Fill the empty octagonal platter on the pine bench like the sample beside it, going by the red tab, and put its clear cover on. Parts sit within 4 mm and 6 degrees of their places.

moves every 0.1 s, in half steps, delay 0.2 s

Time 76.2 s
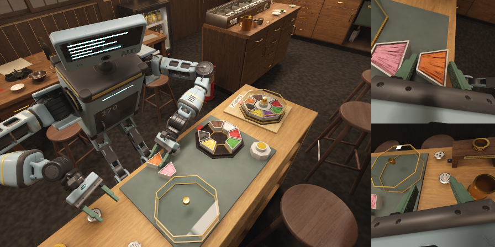C544 R427677326572557461452501412068e311638355 L453709399447563443428503570058e518647494

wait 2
L500492500
L501482502
L509456506
L519436515
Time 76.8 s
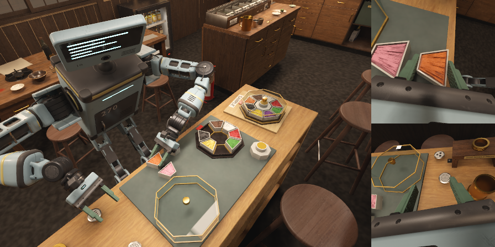C544 R427677326572557461452501412068e311638355 L453707399447563443428503570058e518646494

L539430533e513476559
L560438549499502502500e516488583
L577458561
L584480567
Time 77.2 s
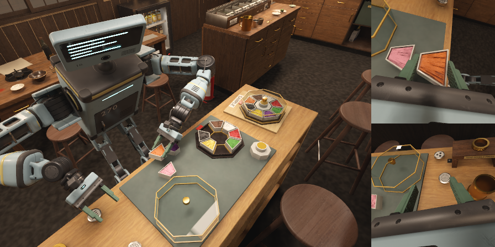C544 R427677326572557461452501412068e311638355 L461693405447563443428503570058e521641506

L585494570
L587498570
L589500569
L589500569e488506577
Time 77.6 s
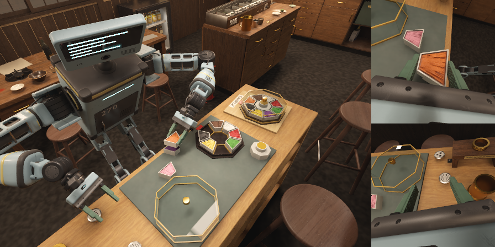C544 R427677326572557461452501412068e311638355 L480691420447563443429502570058e521646528

L588504568e486502569
L589508569e484504560
L588514568e484506552
L586518568e484508543
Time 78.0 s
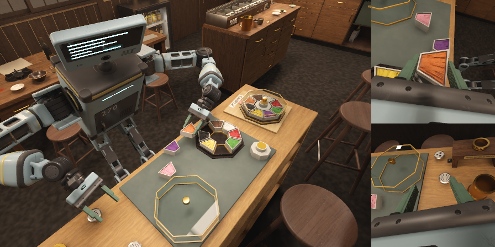C544 R427677326572557461452501412068e311638355 L499692435447563443429502570058e518647543

L574518559e487508534
L561514545e493500519
L538512529
L519504513
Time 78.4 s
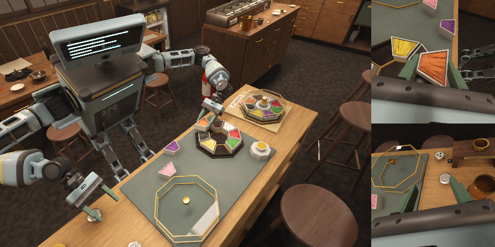C544 R427677326572558461452500412068e311638355 L516696448447563444428502570058e516648550

L507502506
hold
hold
hold
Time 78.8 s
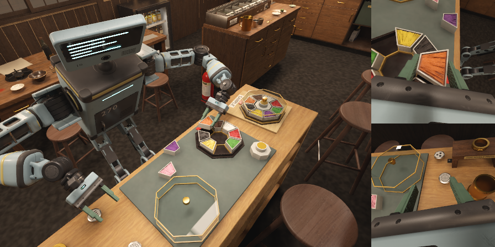C544 R427677326572557461452500412068e311638355 L518697450447563444429502570058e515648551

L501506498499498502500
L501514498
L501524498
L501530498
L500534500
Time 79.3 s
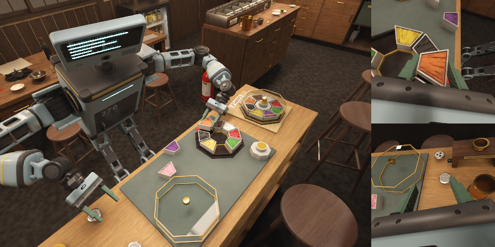C544 R427677326572557461452501412068e311638355 L518699449447563443428501569058e516649550

L500532500
L500526500
L502520501
L502514501
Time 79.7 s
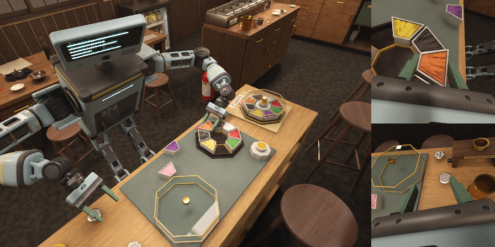C544 R427677326572557461452500412068e311638355 L518706449446562443428501569058e516652549

L500508500
hold
hold
L500500500
hold
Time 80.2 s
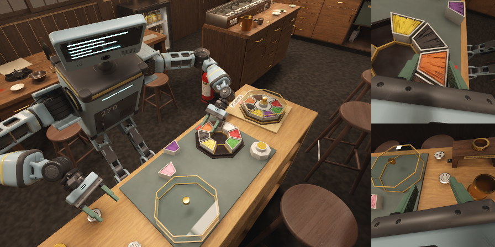C544 R427677326572557461452501412068e311638355 L518708449447563443428502569058e516652549

hold
hold
L500500500500500500510
hold
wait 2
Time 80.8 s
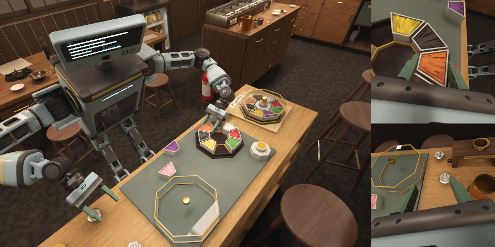C544 R427677326572557461452500412068e311638355 L518708449447563443428502569068e516652549

hold
L500496500
L500490500
L495472497
L486456492
L468456479
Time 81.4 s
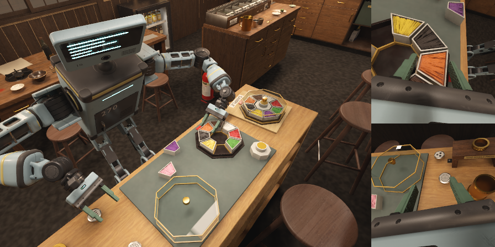C544 R427677326572557461452500412068e311638355 L518706449447563443428501569068e516651549

L449468466499500502508
L428484450
L416494441499500502500e512496470
L405498436498500501500e514500454
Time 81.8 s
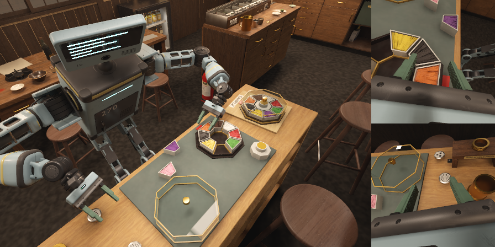C544 R427677326572557461452500412068e311638355 L510698444446562443428501569074e517650548

L405500436498500501500e515498452
L405502436497500503500
L408506439
L423506447498500501500
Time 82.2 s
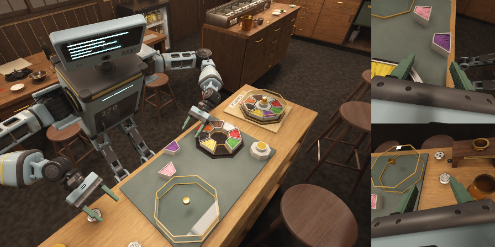C544 R427677326572557461452500412068e311638355 L490698430445561442428501569076e520650537

L439506457
L461506473
L481502487
L493502496
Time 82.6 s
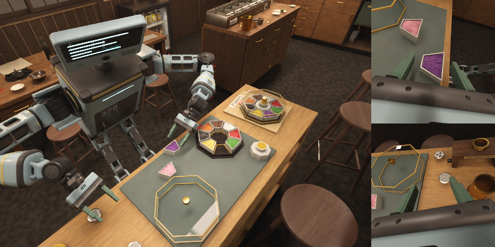C544 R427677326572557461452500412068e311638355 L474699419444559441428501570076e521650526

hold
hold
L500510500
L499522498499502498500
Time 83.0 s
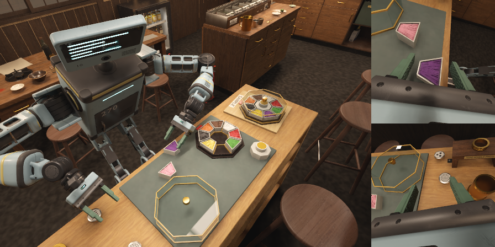C544 R427677326572557461452500412068e311638355 L472699418445559441428502569076e521650525

L499532498e500510494
L501532498e499512496
L502530501e499512496
L499526502
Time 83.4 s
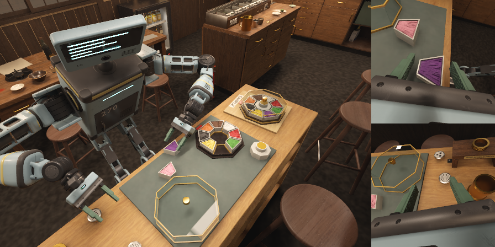C544 R427677326572557461452501412068e311638355 L472704418445559441429503570076e521652523

L500516500
L500508500
L500504500
hold
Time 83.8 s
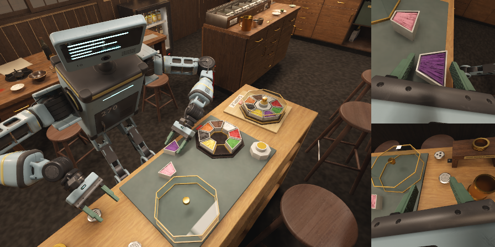C544 R427677326572557461452500412068e311638355 L472709418445559441429503570076e521654523

hold
L502500501500500500474
hold
hold
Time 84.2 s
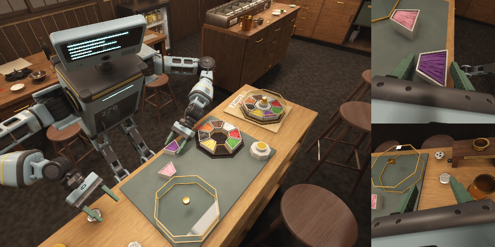C544 R427677326572557461452501412068e311638355 L472709418445559441429503570075e521654523

hold
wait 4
L502496499500496500500
L507490498500492500490
L518476494500480500500
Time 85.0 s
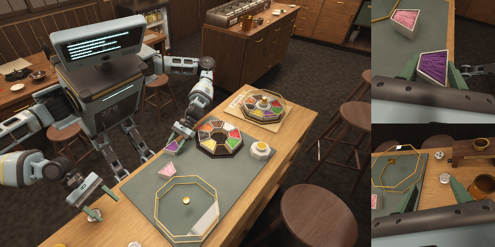C544 R427677326572557461452501412068e311638355 L472709418445559441429503570058e521654523

L531466494500468500500
L533466494500466500500
L528474495500470500500e499436502
L528476495501472502500e499446504
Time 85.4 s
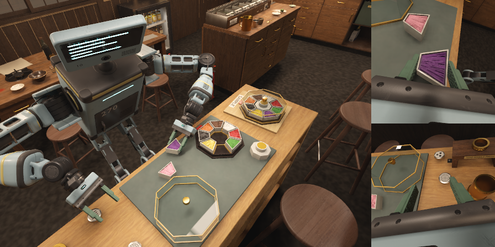C544 R427677326572557461452501412068e311638355 L477704417456559432417503556058e522645526

L528476497501472502500e497480512
L530476497502466501500e499524529
L538470496500460500500e497552534
L549468496500454500500
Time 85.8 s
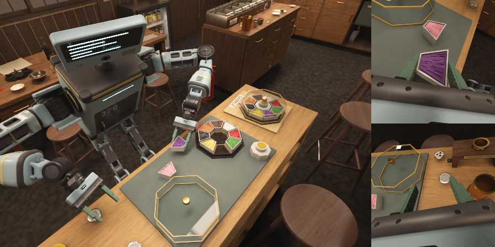C544 R427677326572557461452501412068e311638355 L483698416471559425408502538058e521641528

L555462494500448500500
L559466495499442502500
L561476495498438501500
L561488497498438499500
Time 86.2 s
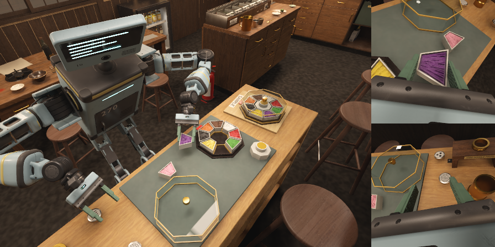C544 R427677326572557461452500412068e311638355 L493691415499559419400502503058e521648532

L558496499500440500500e504512460
L558500501500440500500e503508449
L558502501500440500500e503504443
L557504503500440500500e500500438
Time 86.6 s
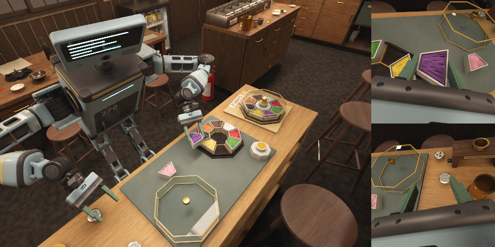C544 R427677326572557461452500412068e311638355 L506688415534558426409501459058e521652524

L557508504500440500500e498506437
L556512506500438500500e495510433
L554518506500438500500e491514432
L554516506501440498500e489508433
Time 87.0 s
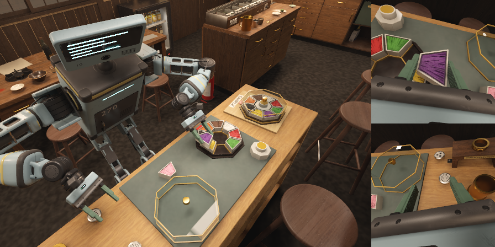C544 R427677326572557461452500412068e311638355 L519690415562558448436500423058e521653511

L552520507500440500500e489486433
L547520508500442500500e487468430
L540514506500450500500e487466441
L531512506500462500500e486472451
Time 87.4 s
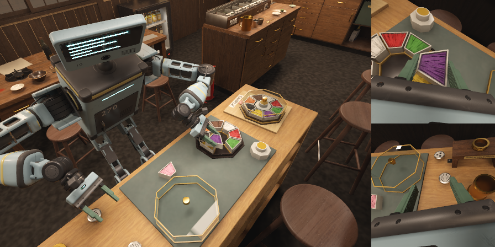C544 R427677326572558461452500412068e311638355 L530694417579558480476499403058e518651497

L519510505500476500500e490478468
L510504503500488500500e495486486
Le498494493
hold
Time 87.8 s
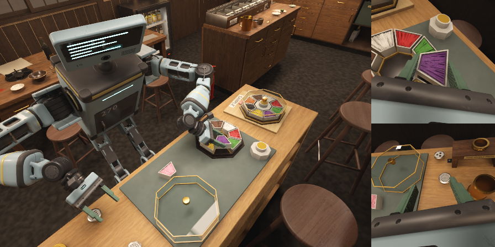C544 R427677326572557461452500412068e311638355 L536696418582558500500499400058e516647489

hold
hold
L498506499
L499516498e498494493
L501524498e496490491
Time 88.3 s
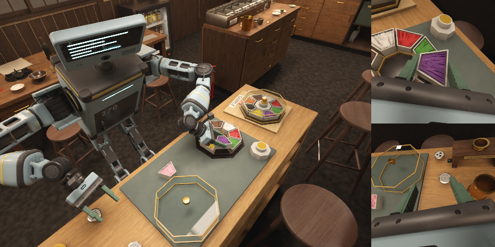C544 R427677326572557461452500412068e311638355 L536696418582558500501499400058e516646489

L501528498e496498491
L500532500
L499532502
L500524500
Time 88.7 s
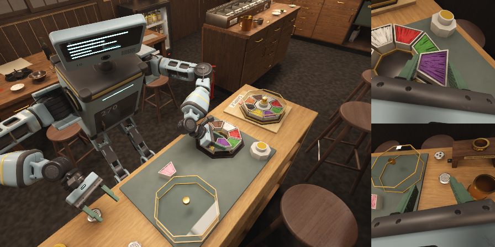C544 R427677326572557461452501412068e311638355 L536702417582558500501499400058e515646487

L500518500
L500510500
L500506500
hold
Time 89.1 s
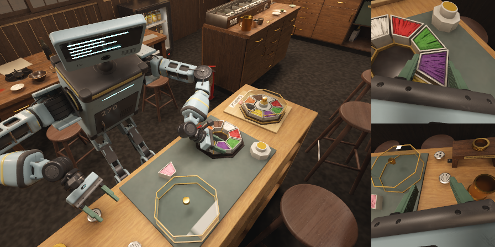C544 R427677326572557461452500412068e311638355 L536707417582558500501499400058e515649487

hold
L500500500
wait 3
L500500500500500500510
hold
hold
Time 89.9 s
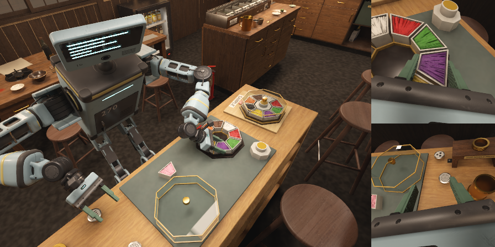C544 R427677326572557461452501412068e311638355 L536707417582558500501499400058e515649487

hold
L500498500
L500492500
L500478500
L500454500
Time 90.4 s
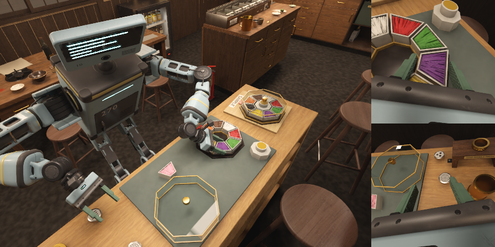C544 R427677326572557461452501412068e311638355 L536707417582558500501499400068e515649487

L504440499500502500500
L517442498500508500500
L538458496500518500523
L566480492501530498500
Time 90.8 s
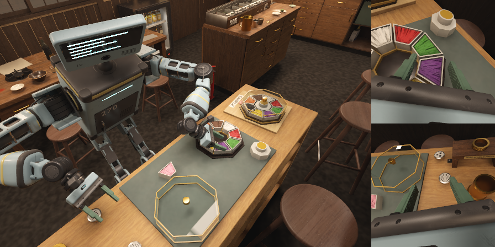C544 R427677326572557461452501412068e311638355 L537697417582558499500499400068e516643490

L590494488499542496500e518486565
L607500487497550495500e518492575
L616498485497556495500e515496578
L616502485497556495500e510506565
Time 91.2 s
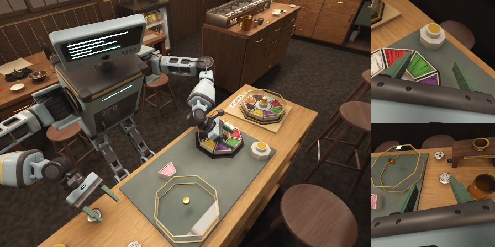C544 R427677326572557461452501412068e311638355 L553693415580556479475500403091e520640503

L607504485495552495500e506512549
L588504488495546495500e504508526
L564504492497534497500e501504511
L538500496497520497500
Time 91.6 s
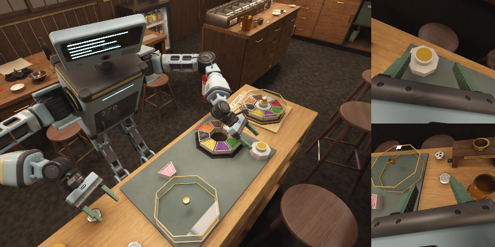C544 R427677326572557461452501412068e311638355 L576693412568553450441500420091e521641512

L517502498
L506500500500504500500
hold
L500500500500500500500
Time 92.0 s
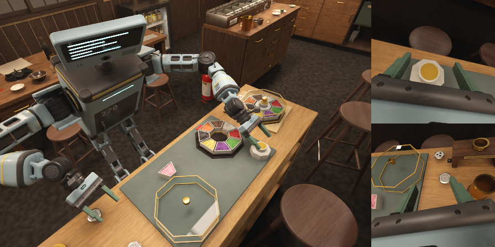C544 R427677326572557461452500412068e311638355 L583694411562551440431500428091e522642513

L500502500
hold
hold
L501512498
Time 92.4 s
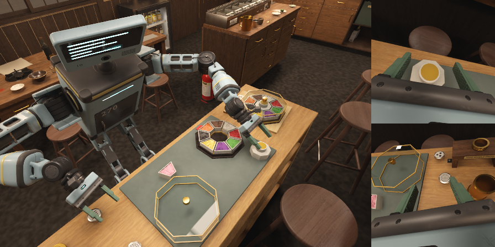C544 R427677326572557461452501412068e311638355 L583694411561552440430500428091e522642513

L499524498502500501500
L500532500
L500532500502500501500
L500532500e498512491
